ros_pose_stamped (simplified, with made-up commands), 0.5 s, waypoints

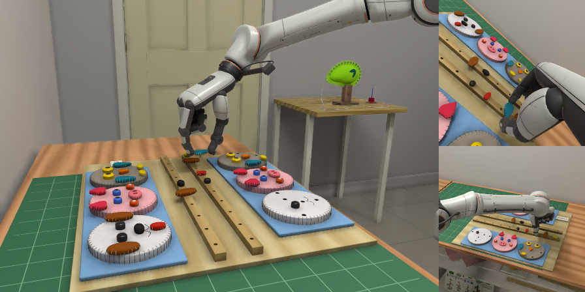R 676 -365 72, 5 1 -100, 99 15 5, 20, tips 21 38 176, 22 96 178, 9 62 95, -14 57 84, -30 58 76. Base. Camera 909 497 321, -30 -92 -26, -95 31 1
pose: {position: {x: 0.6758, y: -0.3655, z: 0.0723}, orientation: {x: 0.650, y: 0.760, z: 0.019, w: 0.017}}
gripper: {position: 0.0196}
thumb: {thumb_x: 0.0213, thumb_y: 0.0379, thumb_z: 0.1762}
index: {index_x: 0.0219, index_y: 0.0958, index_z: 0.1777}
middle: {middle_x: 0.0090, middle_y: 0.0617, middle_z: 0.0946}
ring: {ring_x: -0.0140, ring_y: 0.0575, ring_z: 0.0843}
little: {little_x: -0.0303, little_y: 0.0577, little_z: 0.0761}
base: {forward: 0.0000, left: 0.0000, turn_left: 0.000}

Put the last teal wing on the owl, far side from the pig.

pose: {position: {x: 0.5790, y: -0.4139, z: 0.0801}, orientation: {x: 0.697, y: 0.717, z: 0.020, w: 0.018}}
gripper: {position: 0.0047}
thumb: {thumb_x: 0.0215, thumb_y: 0.0429, thumb_z: 0.1753}
index: {index_x: 0.0216, index_y: 0.0911, index_z: 0.1766}
middle: {middle_x: 0.0090, middle_y: 0.0627, middle_z: 0.0916}
ring: {ring_x: -0.0149, ring_y: 0.0608, ring_z: 0.0814}
little: {little_x: -0.0303, little_y: 0.0587, little_z: 0.0741}
